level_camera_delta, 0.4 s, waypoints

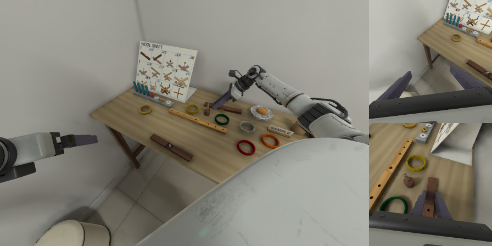R 189 470 590, -53 83 18, 33 1 94, 29. L -343 308 197, -21 77 61, 94 0 33, 128. Base. Head -32 47. Camera 489, 0 73 68, 100 0 0

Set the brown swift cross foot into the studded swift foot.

R493445494500506500492 B500500500 E501500
